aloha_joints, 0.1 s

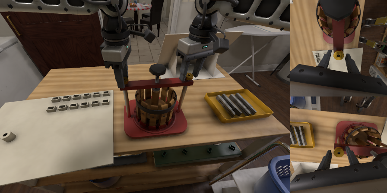R joints 105 27 -95 84 -77 93 -153, 489 -110 223, 0 0 -100, -50 87 0, 45. L joints 118 30 -109 98 -67 83 151, 441 111 224, 1 0 -100, -100 2 -1, 45. Torso joints 476. Base. Head 5 44. Camera 122 8 463, 71 7 -70, 10 -100 0
[2.054, 0.529, -1.897, 1.704, -1.174, 1.454, 2.631, 0.41, 1.833, 0.473, -1.652, 1.470, -1.347, 1.631, -2.667, 0.41, 0.476, 0.000, 0.000, 0.000, 0.096, 0.771]

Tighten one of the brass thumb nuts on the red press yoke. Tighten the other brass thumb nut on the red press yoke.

[2.053, 0.529, -1.895, 1.704, -1.175, 1.455, 2.623, 0.04, 1.833, 0.473, -1.652, 1.471, -1.346, 1.631, -2.659, 0.04, 0.476, 0.000, 0.000, 0.000, 0.098, 0.770]
